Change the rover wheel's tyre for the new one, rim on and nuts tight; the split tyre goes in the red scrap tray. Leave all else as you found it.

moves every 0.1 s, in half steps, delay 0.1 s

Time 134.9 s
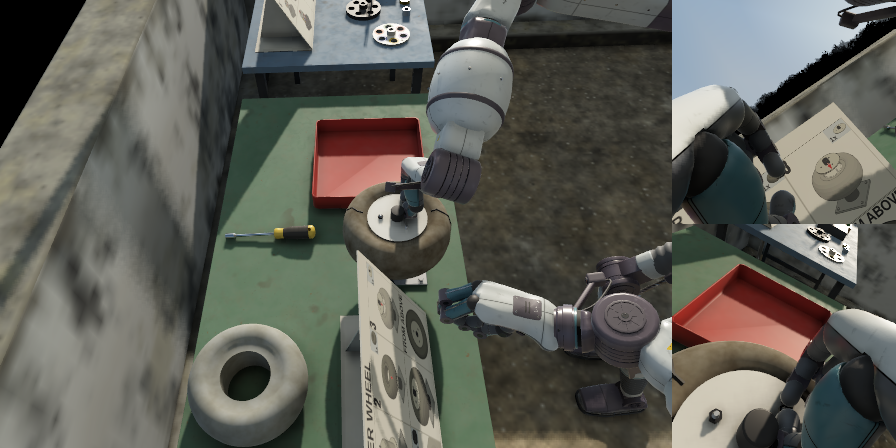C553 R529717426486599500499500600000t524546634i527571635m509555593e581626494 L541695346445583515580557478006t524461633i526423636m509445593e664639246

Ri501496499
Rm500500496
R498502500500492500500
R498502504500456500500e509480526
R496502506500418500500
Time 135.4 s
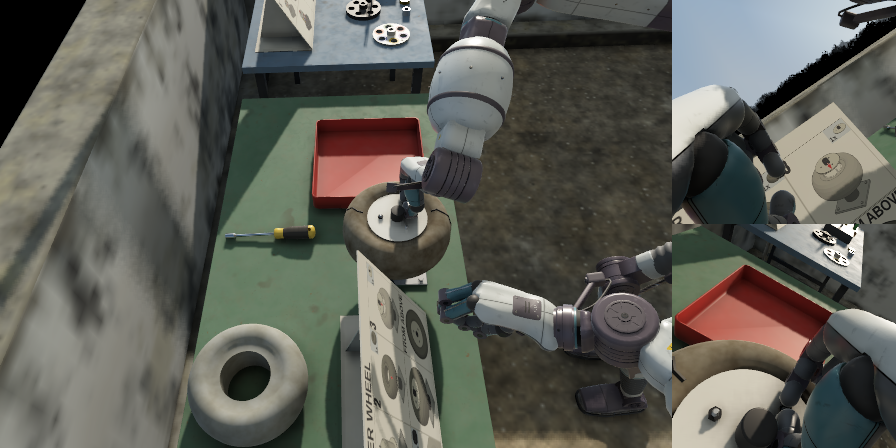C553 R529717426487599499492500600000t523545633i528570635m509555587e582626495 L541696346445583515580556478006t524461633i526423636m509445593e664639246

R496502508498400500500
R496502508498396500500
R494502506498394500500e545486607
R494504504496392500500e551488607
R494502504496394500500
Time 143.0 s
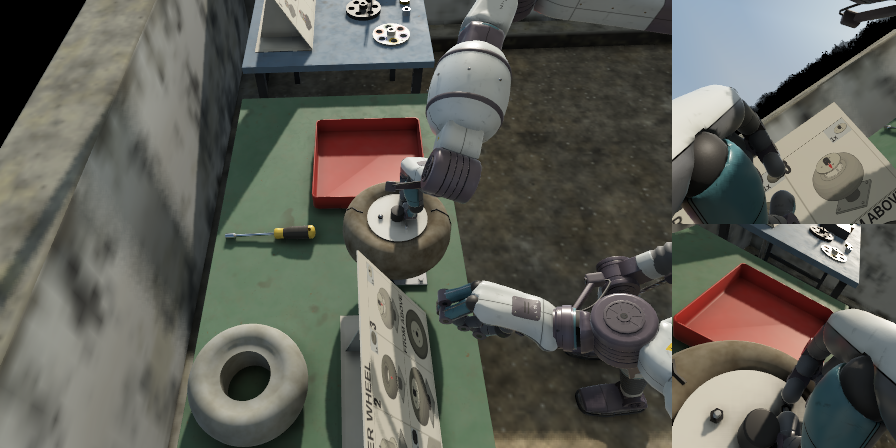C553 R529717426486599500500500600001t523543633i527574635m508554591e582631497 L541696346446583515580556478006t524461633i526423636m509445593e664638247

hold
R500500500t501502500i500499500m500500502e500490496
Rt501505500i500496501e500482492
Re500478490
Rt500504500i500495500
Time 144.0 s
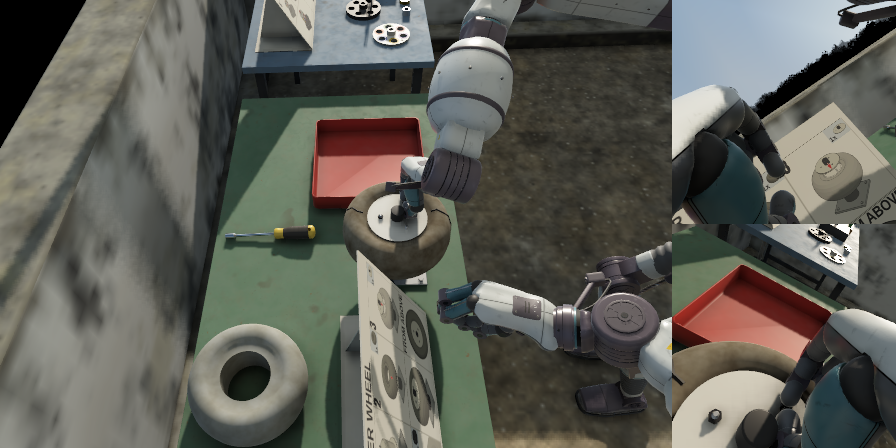C553 R529717426486599500499500600000t524545633i528570635m509554590e582626494 L541696346445583515580556478006t524461633i526423636m509445593e664638247

R498500502500492500500t501506498i500496499m500500496
R498502504500456498500m500500496
R496502506500420498500m500500496
R496502508498400500500t502507497i501495498m500500496
R494502508498394500500i501494497m500500496
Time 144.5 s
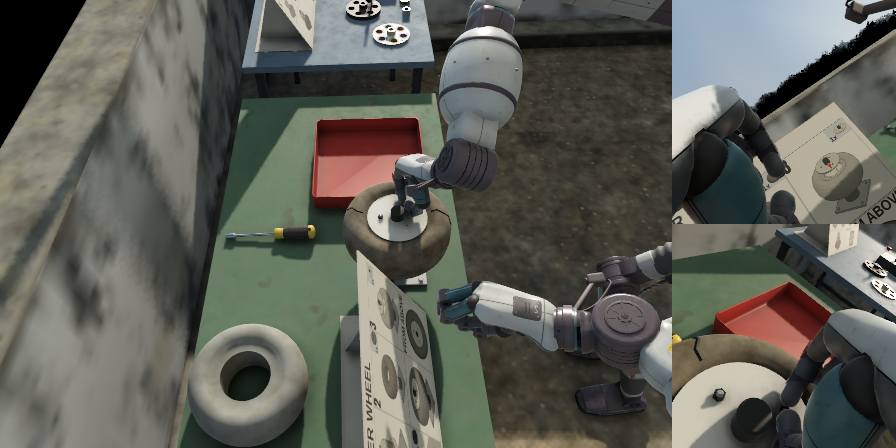C553 R529717426488599495459499591000t523545633i527570635m509554584e584623501 L541695346445582515580557478006t524461633i526423636m509445593e664638246

R494502506498394500500t503508496m500500496e545482605
R494502506496394500500t502509496i501494497m500501497e551484605
R494502504496396500500t502510496i501493497
R494502502496398500500t502511495e550494585
R494502502496412500500i501492496
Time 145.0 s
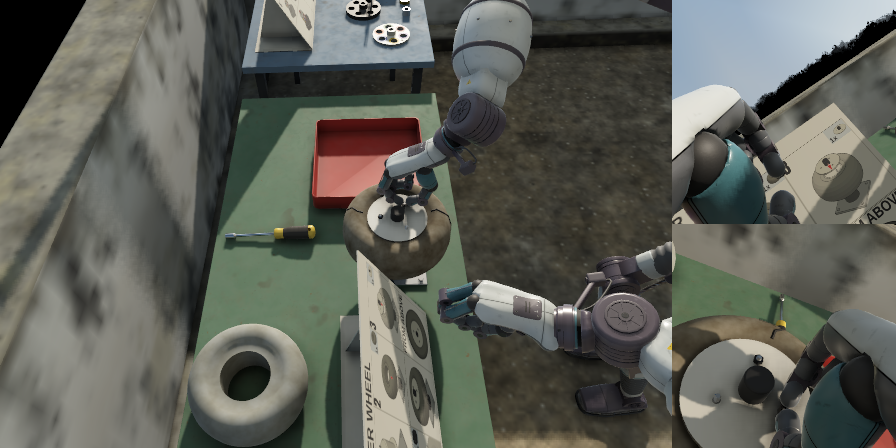C553 R528717427499599488401501515000t523545633i527569635m509555579e595619527 L541695346445582515580557478006t524461633i526423636m509445593e664638246

R496502500496428500500e527488537
R496502500496434500500
R496502500496452500500
hold
R498502500498496500500
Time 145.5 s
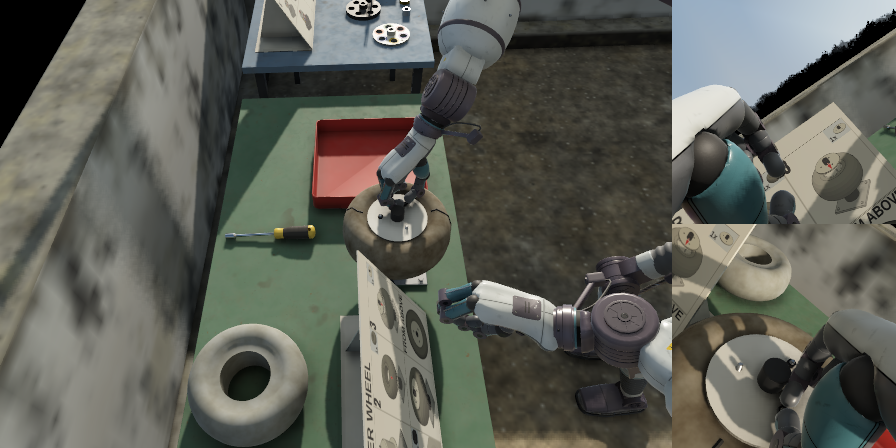C553 R527717427506599488409501458000t524546634i527569635m509555579e601615535 L541696346445583515580556478006t524461633i526423636m509445593e664639246

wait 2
Rt501505497i501496498
Rt500499500i500499500
R502502500500520500500i500501500e498526506
R504504500502550498500t500499500e496568516 Le500498500
R504502502502570500500t500499500i500502500
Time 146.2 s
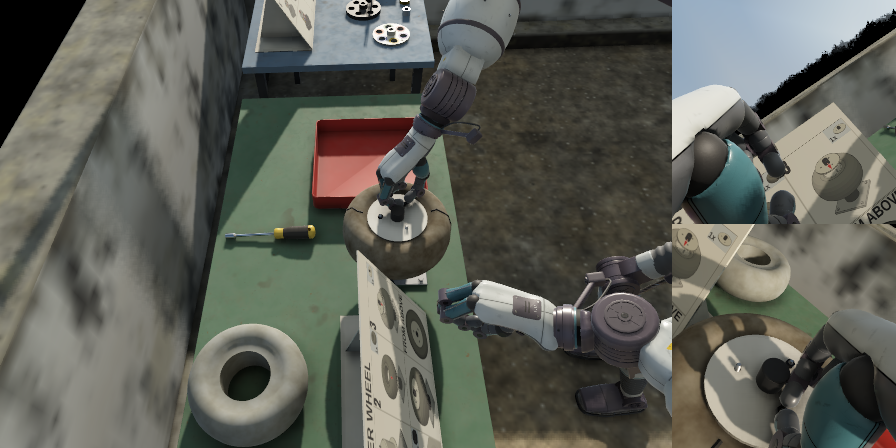C553 R527717427506599488408500460000t524545634i527569635m509555579e602617536 L541695346445583515580556478006t524461633i526423636m509445593e664638246

R502502502502584502500t500498500i500502500
R504500498502594502500t500497500i500503500
R506500496502602502500e450514419
R506500496504606500500t500499500m500500501
R506500494504606500500m500499507e445510389
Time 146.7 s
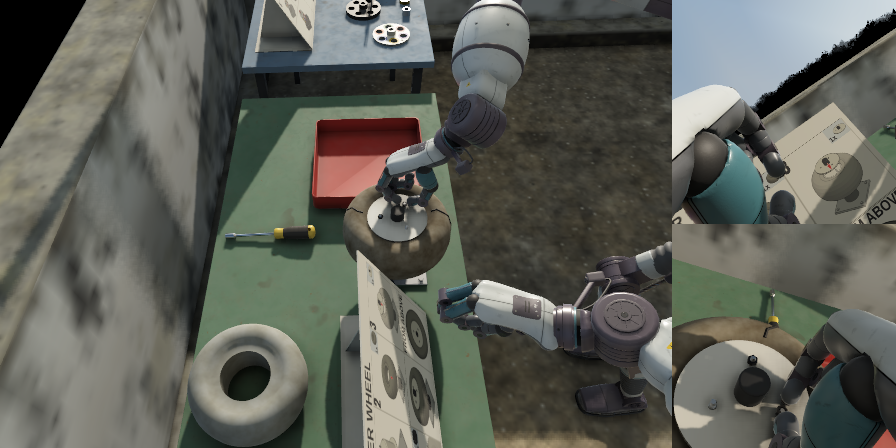C553 R528717427495599486409501542002t524542634i527573635m509555579e594628528 L541695346445583515580556478006t524461633i526423636m509445593e664638247

R506504494506606500500t500501500m500500507e449504381
R504498492506606498500m500500507e457514387
R504498490506606498500m500500505e465498389
R504502492506576498500m500499504e478480414
R500498496504532498500e491484458
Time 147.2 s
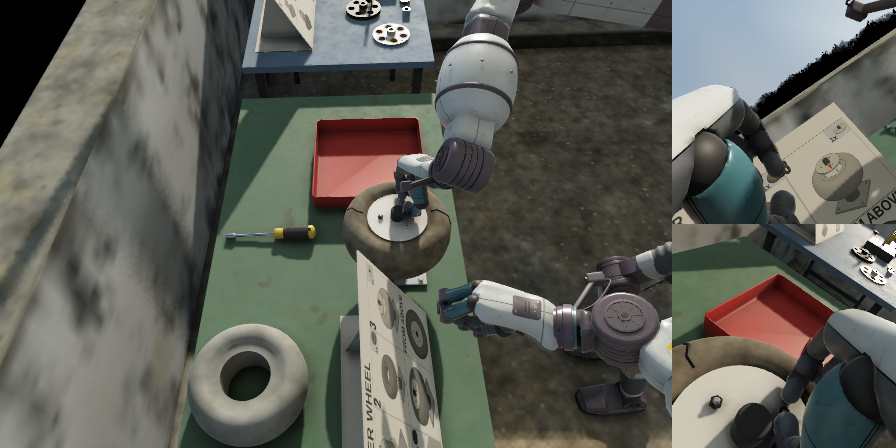C553 R529717426486599497486501599002t524542634i527574635m509555588e583631500 L541696346446583515580556478006t524461633i526423636m509445593e664638247

hold
hold
hold
hold
R500500498t501503500i500498500m500500503
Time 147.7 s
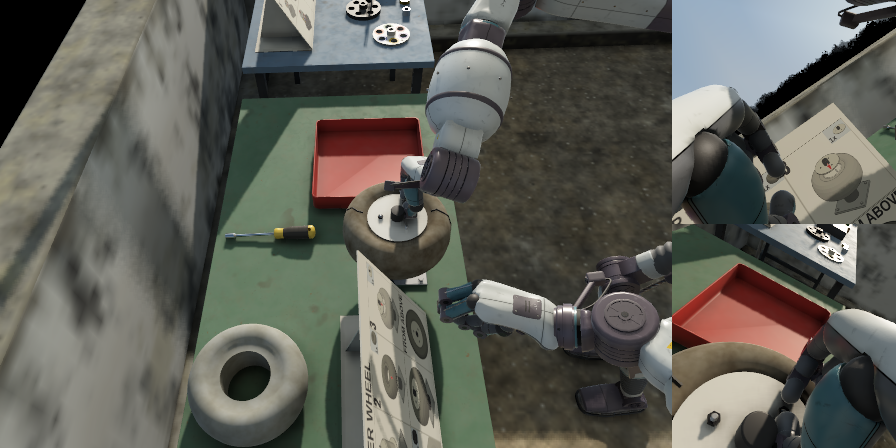C553 R529717426487599500500500600001t523543634i527574635m509554590e581629495 L541695346445583515580556478006t524461633i526423636m509445593e664638247

Rt501505500i500495500
hold
Rt500499500i500495500
R498502500500498500500t500502498i500498499
R498502500t501504498i501497498m500500498
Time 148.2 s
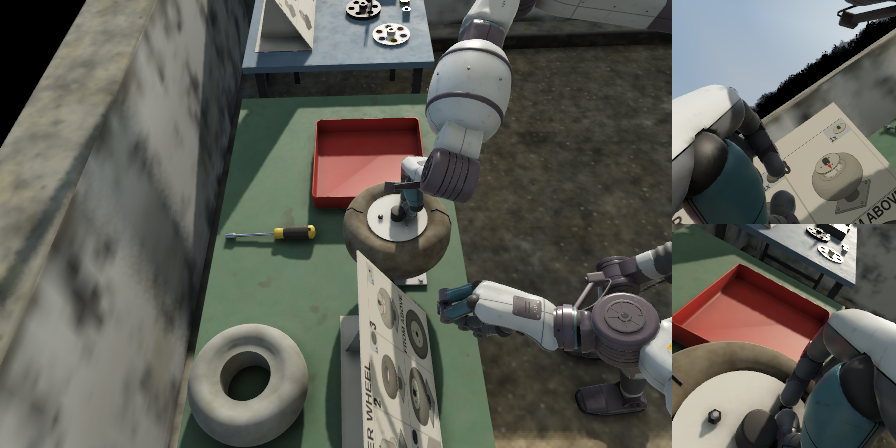C553 R529717426487599500500500600000t524545634i527570636m509554593e581629495 L541695346445583515580556478006t524461633i526423636m509445593e664638246

Rt501505498i501497498m500500497
Rm500500496
Rm500500497
R500502502500492500500m500500497
R498502504500456500500e511478534
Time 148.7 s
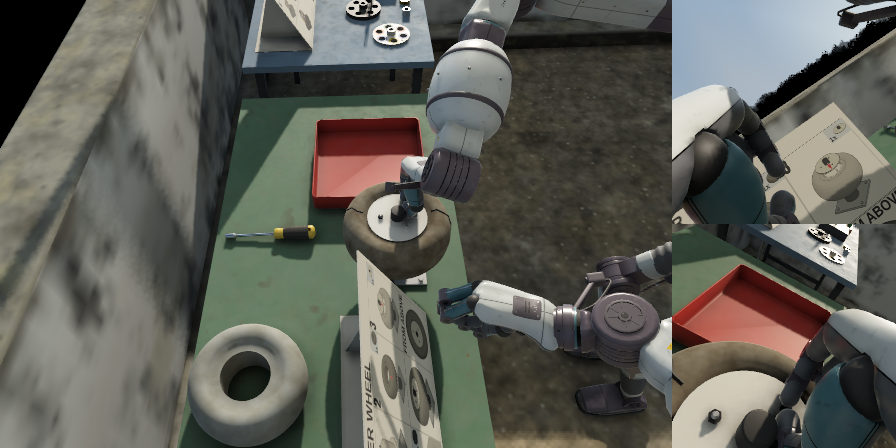C553 R529717426487599500499500600000t523545633i528570635m509554589e581629495 L541695346445583515580556478006t524461633i526423636m509445593e664638247

R496502506500418500500
R496502508498400500500e530462581
R494502508498396500500e538466595
R494502506498394500500e544476601
R494502504496394500500e550486605
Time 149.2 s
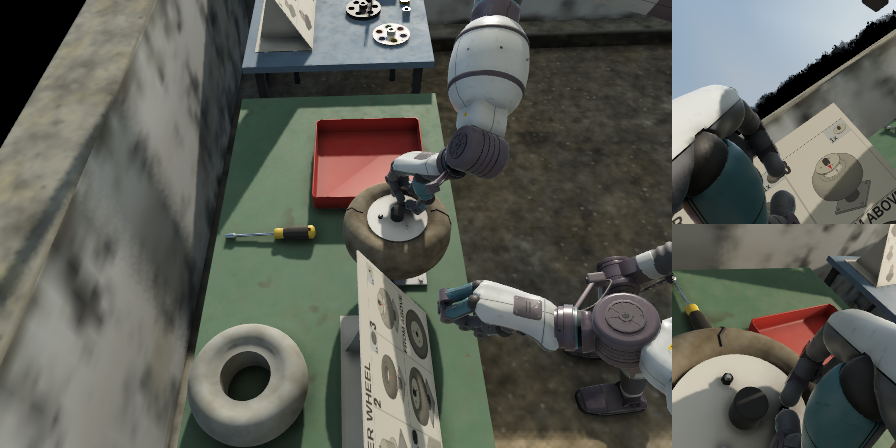C553 R528717427490599492434499575000t523545633i528569635m509554587e587621511 L541695346445582515580557478006t524461633i526423636m509445593e664638246

R492502502496396500500e552496601
R494502502496398500500e550496587
R494502502496412500500
R494502500496426500500e527488537
R496502498496434500500e514466508
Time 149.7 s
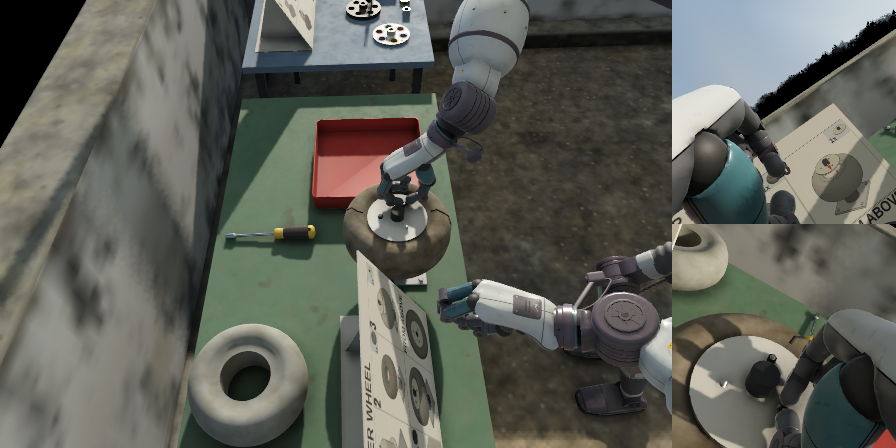C553 R527717427502599488400501491000t524545633i528569635m509554587e599617533 L541695346445582515580557478006t524461633i526423636m509445593e664638247

R496502498496454500500t501505498i500496499m500501498
R498502500496480500500
Rt502507497i501495498m500500497
R500502500
Rt501508497i501494497m500500498
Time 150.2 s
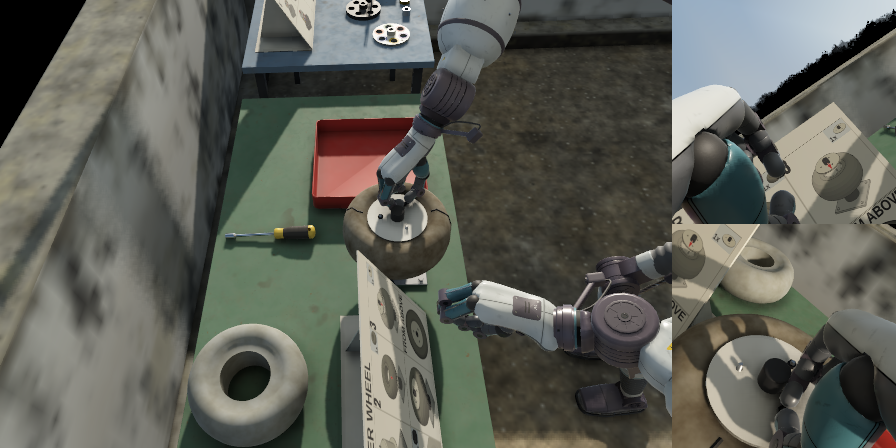C553 R527717427506599487409500458000t524545634i527569635m509555585e601613534 L541696346445583515580556478006t524461633i526423636m509445593e664639246

R500502498t500504499i500497499m500501500
Rt499500500i499500500m500500501e498508500
R502504498502520500500t500499500i500501500e498542514
R504504500502552500500t500498500m500500501
R502502502500574500500i500502500
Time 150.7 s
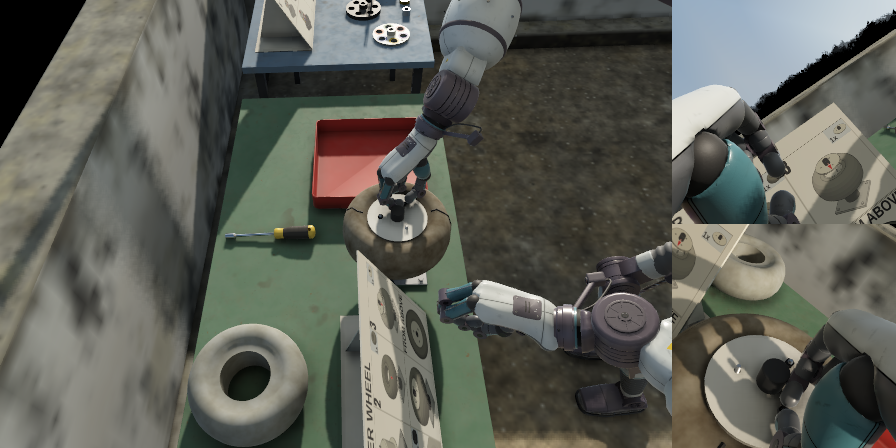C553 R527717427505599487405501468000t524545634i527570635m509554585e601616536 L541695346445582515580557478006t524461633i526423636m509445593e664638247

R504502500502586500500t500498500i500502500
R506500498502596500500t500498500e459512437
R504500496504602502500i499502500m500500501
R504500496504606502500m500500503e446512399
R504500494504608500500i500501500m500499505
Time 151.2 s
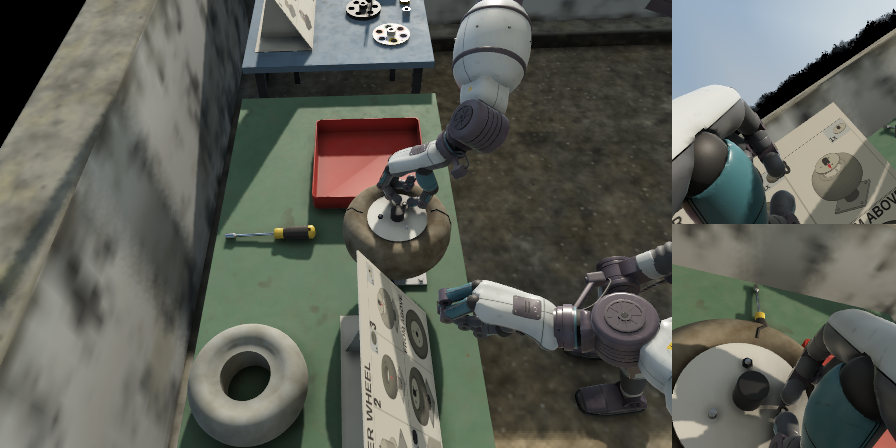C553 R528717427493599487415501552001t524542634i527573635m509555585e594624526 L541695346445583515580556478006t524461633i526423636m509445593e664638247

R504500494506608500500e451524387
R504500492506606498500t500501500
R504498490506602498500m500500501e468512397
R504502494504570498500m500500502e480490424
R500498496504530500500
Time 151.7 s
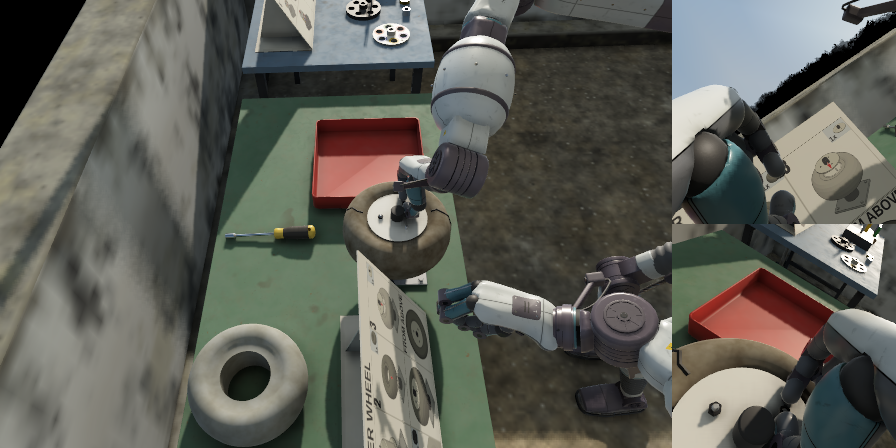C553 R529717426486599498493501600001t524543634i527574636m509554590e582630500 L541696346446583515580556478006t524461633i526423636m509445593e664638246

hold
R500498502t501500499
hold
Rt501500499
Rt501503500i500497500m500501501
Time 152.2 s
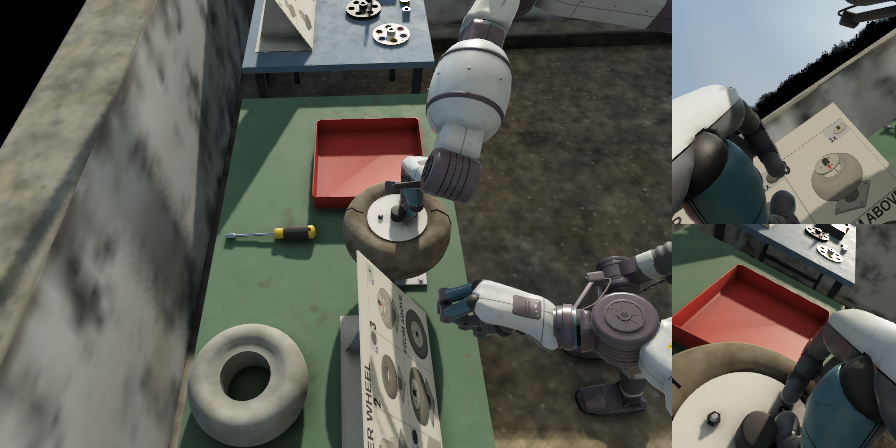C553 R529717426486599500500500600000t524543633i527574636m509554592e581628495 L541695346445583515580556478006t524461633i526423636m509445593e664638247

Rt500504500i500495500
R498500500500498498500i500495500
Rt501499500i501495500
Rt501502499i500497498
Rt502503498m500500497
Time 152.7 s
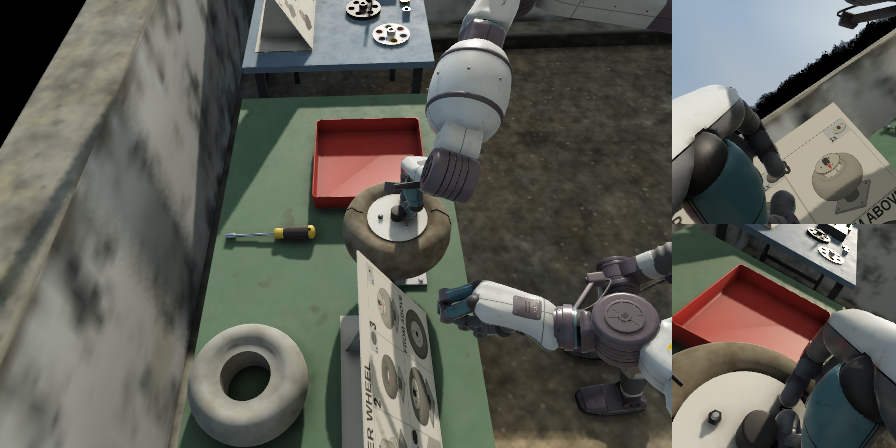C553 R529717426487599500499499600000t523544633i527569636m509555593e581628495 L541695346445583515580556478006t524461633i526423636m509445593e664638246

Rt501505498i501497498m500500496
R500502500500498500500
Rm500500497
Rt501505498
R498502500498484500500i500496498m500500497
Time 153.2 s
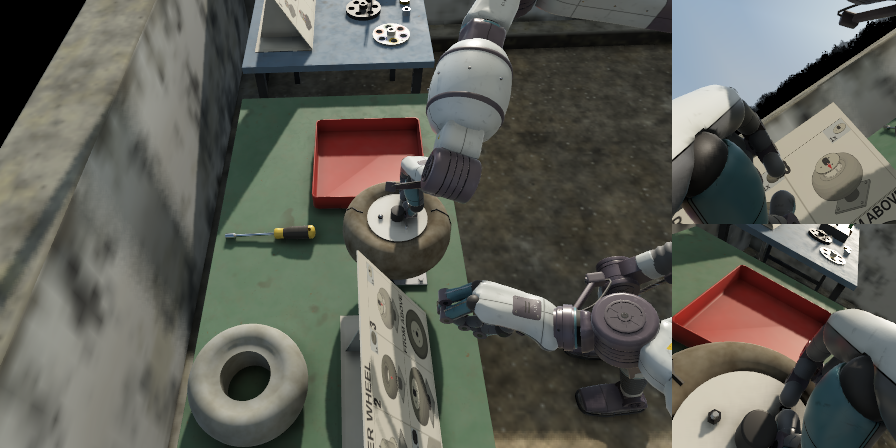C553 R529717426487599500498499600000t524545633i528569635m509555588e581628495 L541695346445583515580556478006t524461633i526423636m509445593e664638246

R496502504498444500500t501506498m500500497e513474540
R496502506500412500500m500500497
R496502508500398500500e532464585
R494502506498394500500e540472599
R494502506496392500500i501495498e549480605
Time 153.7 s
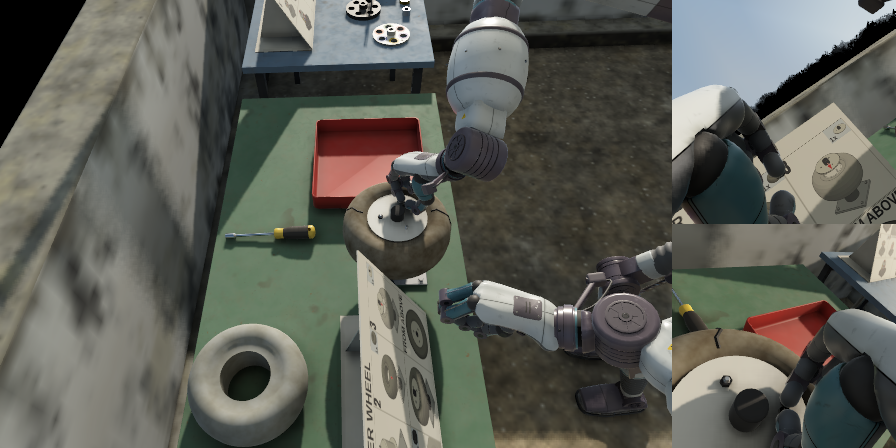C553 R528717427490599492437500577000t523545633i527569635m509555584e586622508 L541695346445582515580557478006t524461633i526423636m509445593e664638246

R494502504496394500500t503507497e553488607
R494502502496396500500e550494591
R494502500496402500500t502508496i501494497m500500499
R494502500496416500500e535496555
R496502500496430500500t502509496i501493497m500500498e523482527
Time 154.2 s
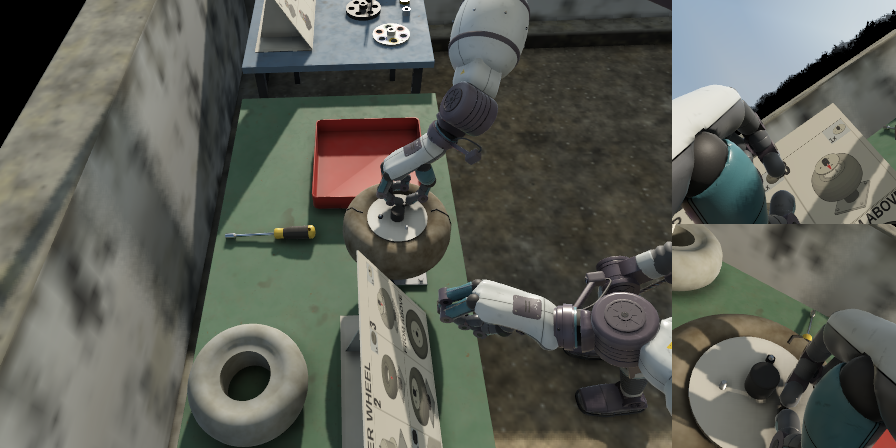C553 R527717427502599488400501493000t524545633i527569635m509555584e598618531 L541695346445582515580557478006t524461633i526423636m509445593e664638247

R496502498496438500500e512462504
R498502498496460500500t502510495i501492496m500501497
R498502500
R500502500498498500500
hold
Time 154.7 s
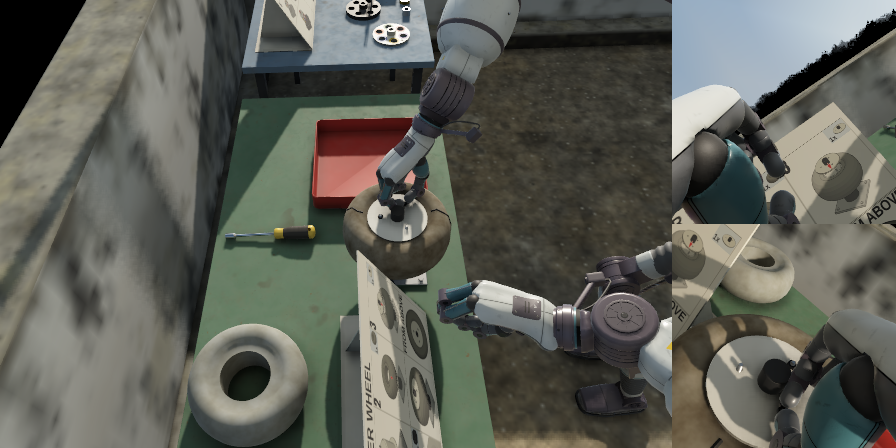C553 R527717427506599487409501458000t524545634i527569635m509556580e601612534 L541696346445583515580556478006t524461633i526423636m509445593e664638247

Rt501509496i501493497m500500499
Rt501503499i501497499
R502502500500504500500t500499500i500501500m500500501e500516506
R504504500502530500500m500500501e498554518
R504504500502558500500t500498500
R504502502502576500500t500498500i500501500
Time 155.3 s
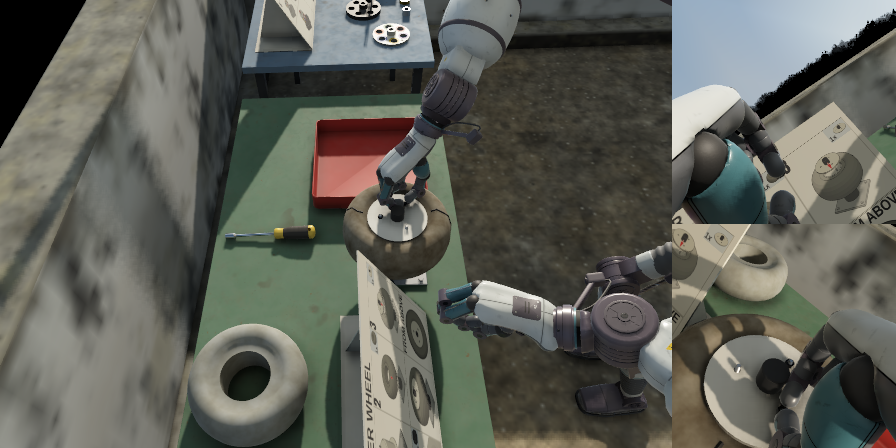C553 R527717427506599487406501466000t524545634i527570635m509556580e601617536 L541696346445583515580556478006t524461633i526423636m509445593e664638246

R504500500502590502500t500497500i499503500e467518455
R504500498502600502500t500498500
R504500496504604502500t500499500e448510411
R506500496504606500500t500501500i500501500m500499506e445506393
R506498494506606500500m500500507
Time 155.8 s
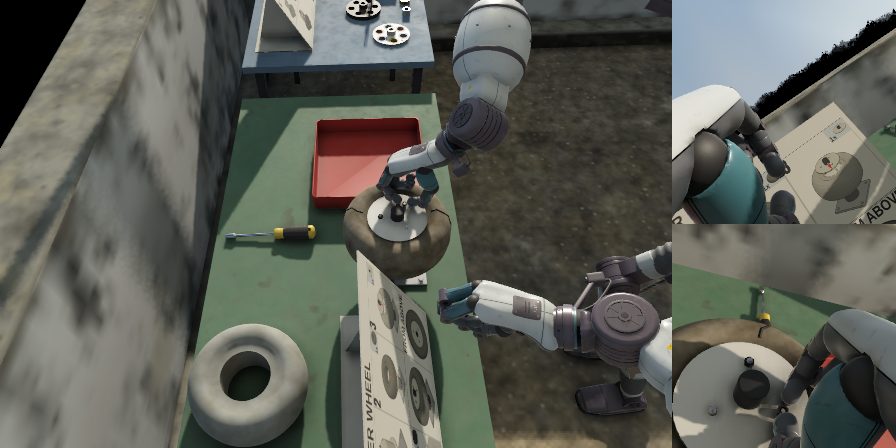C553 R528717427494599486413501549002t524542634i527573636m509556581e593624524 L541695346445583515580556478006t524461633i526423636m509445593e664638246

R504500492506606498500m500500507e453528389
R504502492506606498500m500499506e459532391
R502498492506598498500m500499505e470508399
R502498494504558498500e484490436
R500496496504520500500
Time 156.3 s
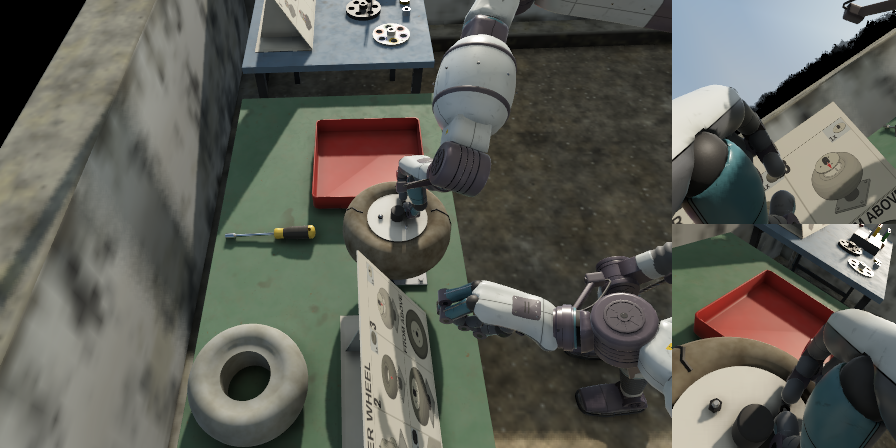C553 R529717426486599498491501600001t524542634i527574636m509554591e582629498 L541696346446583515580556478006t524461633i526423636m509445593e664638246

R500500502502504500500
hold
Rt501502500i500498500m500500501
Rt501505500i501495500
R500498500500498500500
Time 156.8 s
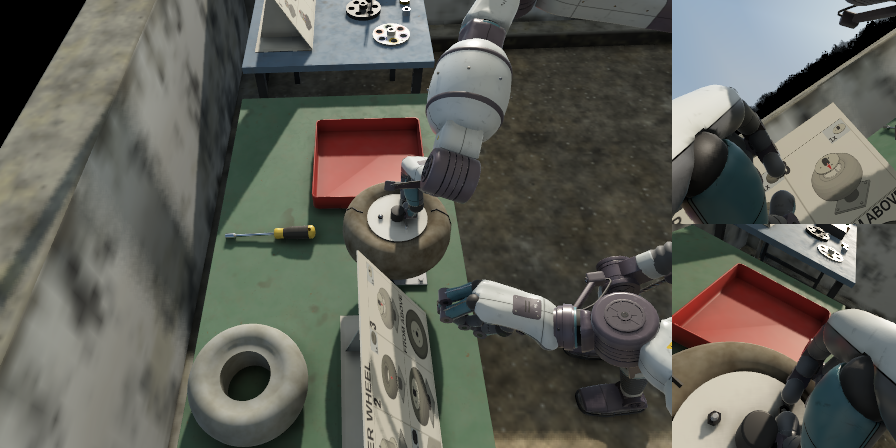C553 R529717426486599500500500600000t523543634i527573636m509554592e581628495 L541695346445583515580556478006t524461633i526423636m509445593e664638247

Rt501500500i501495500
Rt501502498i500498498
Rt501503498i500497498m500500497
Rt501505498i500497498m500500496
R498502500500498500500t501506498
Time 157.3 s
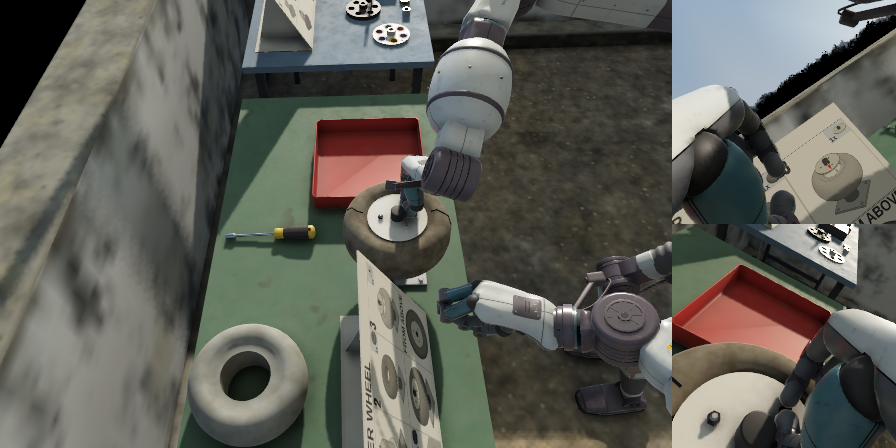C553 R529717426486599500499500600000t524545634i527569635m509554592e582628495 L541695346445583515580556478006t524461633i526423636m509445593e664638247

Ri501496498m500500496
Rt501506497m500500496
R498502502500490498500t501507497i501495498m500500496
R498502504500452498500m500500496e511478534
R496502506500416500500t502508496i501494497m500500496
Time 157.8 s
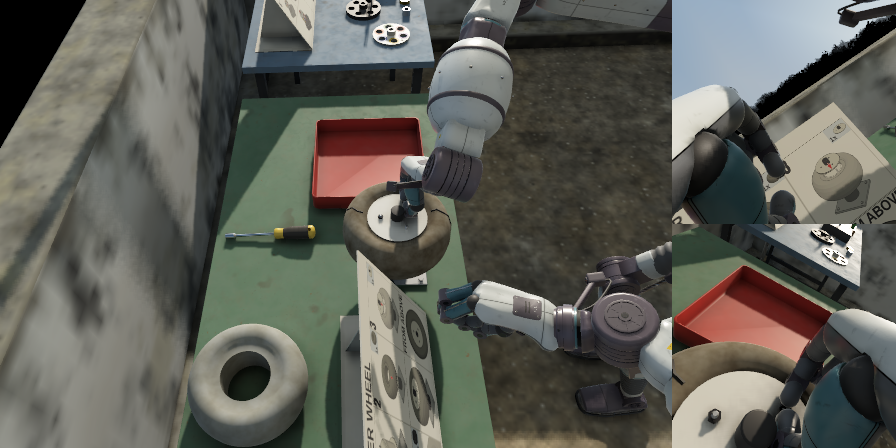C553 R529717426487599499495500600000t523545634i527569635m509554586e582628496 L541696346445583515580556478006t524461633i526423636m509445593e664638247

R496502508498400502500i501493497m500501497e532464587
R494502508498396500500t503509496e540464599
R494502506498394500500i501492496e546476603
R494502504498394500500t502510495m500500499e550488605
R494502504496394500500e552496597
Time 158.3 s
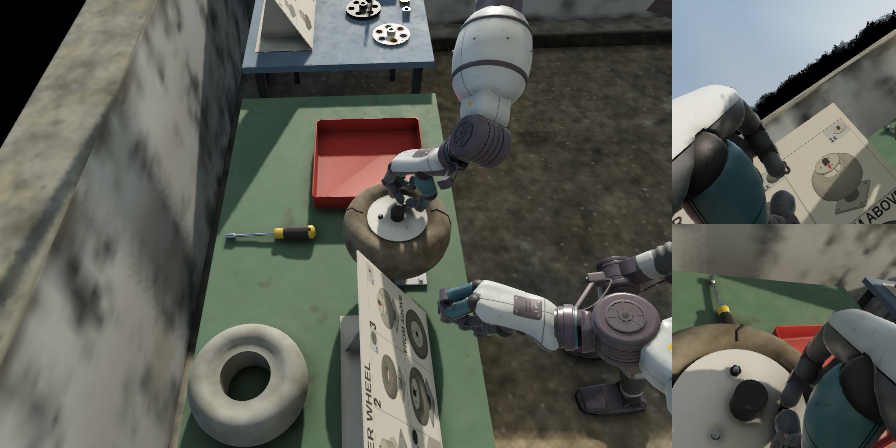C553 R528717427492599490419500558000t523545634i527569635m509555582e590619517 L541695346445582515580557478006t524461633i526423636m509445593e664638246

R494502502496400500500t503511495i502491496m500500498
R494502502496414500500e537492557
R496502500496428500500
R498502498496434500500e514470510
R498502498496454500500
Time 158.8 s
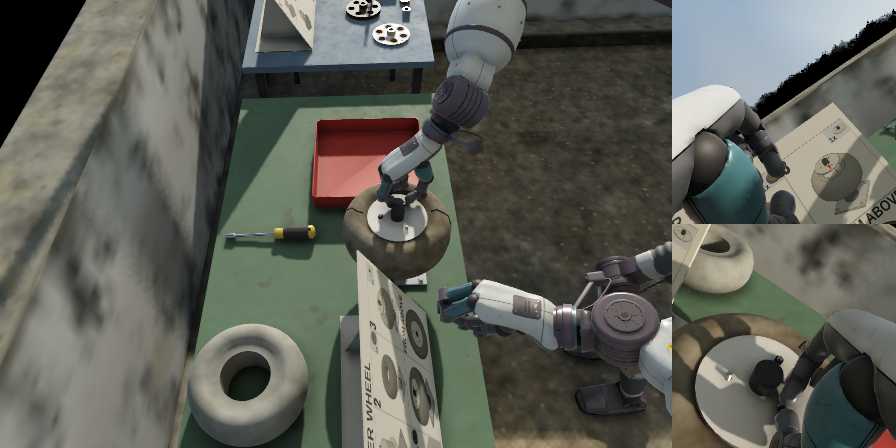C553 R527717427504599488403501477000t524545634i528569636m509555580e601616534 L541695346445583515580556478006t524461633i526423636m509445593e664638246

Re502482496
R500502500t502510495i501492496m500501499
Rt501511494i501491495
Rt501510495i501492496m500500499
Rt501504498i501496498e500510504
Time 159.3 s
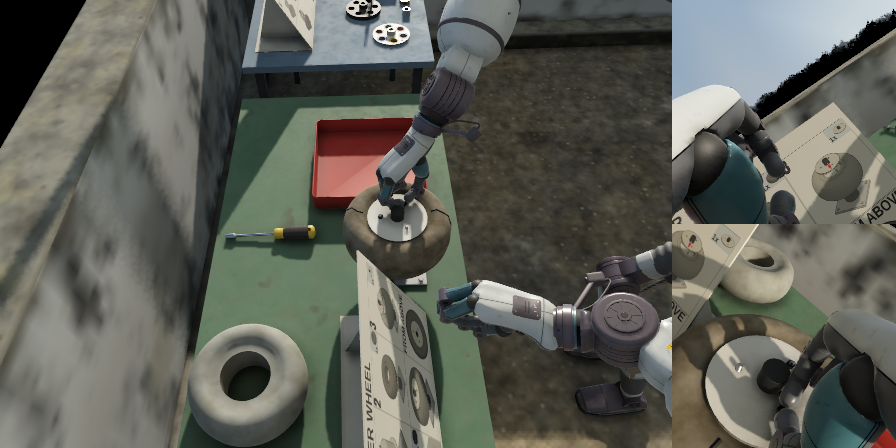C553 R527717427506599487409501458000t524545634i528569636m509556579e601611534 L541695346445583515580556478006t524461633i526423636m509445593e664638247

Rt501500500i501500500m500499501e500520508
R502504500502522500500t500499500i500501500e500544518
R504504500502552500500e494556512
R504502500500572500500t500498500i500502500
R504502500502586500500t500497500i500502500e471522463
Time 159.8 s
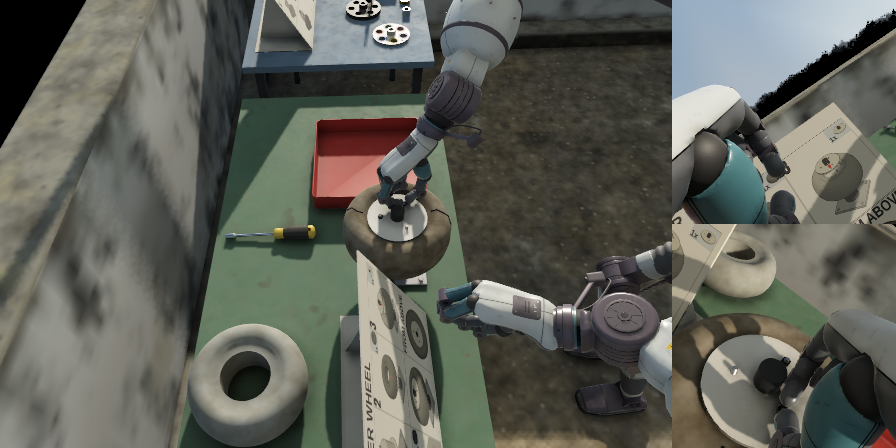C553 R527717427505599487403501475000t524545634i527570636m509555579e601619536 L541696346446583515580556478006t524461633i526423636m509445593e664638246

R506500498504596502500t500496500i500503500e459506437
R506500496504602502500t500499500i499503500m500499505e448506411
R504500496504606500500m500499508e446512399
R504502496504606500500m500499509e447518391
R504498492506606500500m500500507
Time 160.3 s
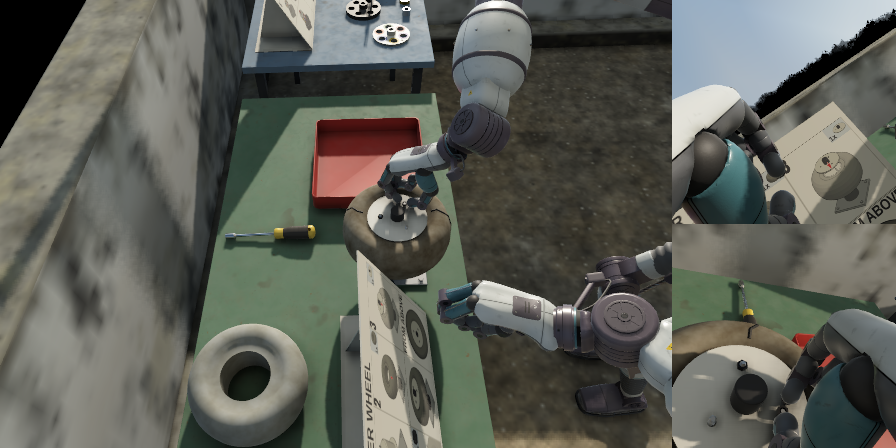C553 R528717427492599487420502560002t524542634i527574636m509554584e591624521 L541696346446583515580556478006t524461633i526423636m509445593e664639246

R506502492506608498500t500501499e457534391
R504502492506604498500e465516393
R502498492506570498500e480490422
R500496496504528500500
R500498502502506500500
